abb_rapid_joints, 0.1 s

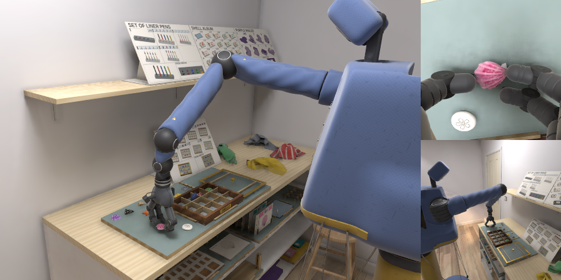R joints 101 -6 -126 92 -52 9 -153, 679 201 39, 1 1 -100, 94 -33 0, 32, tips 0 -29 158, 15 28 161, -15 22 159. Torso joints 778. Base. Camera -80 1105 772, 50 -81 -30, -85 -53 3
MoveAbsJ [101.2,-5.8,-126.4,92.1,-51.7,9.0,-153.1], vmax, fine, tool0;
g_MoveTo 31.6;
Set_thumb [0.0,-29.3,158.1];
Set_index [15.2,27.7,161.0];
Set_middle [-15.2,21.9,158.6];
Set_torso [778.1];
Set_base [0.0,0.0,0.0];

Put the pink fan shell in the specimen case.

MoveAbsJ [102.2,-3.9,-124.0,93.5,-54.5,9.6,-144.7], vmax, fine, tool0;
g_MoveTo 16.8;
Set_thumb [0.0,-26.1,156.7];
Set_index [15.2,21.6,158.9];
Set_middle [-15.2,21.7,158.5];
